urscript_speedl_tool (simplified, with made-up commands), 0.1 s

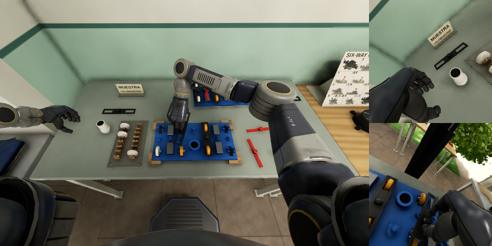R -11 511 341, 0 100 0, -25 0 -97, 7, tips 15 29 124, 16 57 126, 7 44 67, -10 42 59, -22 41 54. L -476 488 329, 0 100 0, -2 0 -100, 40, tips 15 -19 125, 21 -74 125, 4 -75 125, -13 -75 122, -28 -76 109. Base. Head 0 55. Camera 1446, 0 82 57, 100 0 0

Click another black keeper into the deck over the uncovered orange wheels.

right: speedl(in_tool([0.002, 0.092, 0.059, -0.02, -0.01, -0.82]), a=5)
right: rq_move(255)
right: set_thumb([0.000, 0.000, 0.000])
right: set_index([0.000, 0.000, 0.000])
right: set_middle([0.001, 0.001, 0.013])
right: set_ring([0.000, 0.000, 0.000])
right: set_little([0.000, 0.000, 0.000])
left: speedl(in_tool([0.000, 0.000, 0.000, 0.00, 0.00, 0.00]), a=5)
left: rq_move(148)
left: set_thumb([0.000, 0.000, 0.000])
left: set_index([0.000, 0.000, 0.000])
left: set_middle([0.000, 0.000, 0.000])
left: set_ring([0.000, 0.000, 0.000])
left: set_little([0.000, 0.000, 0.000])
set_base([0.000, 0.000, 0.00])
set_head([0.00, 0.00])
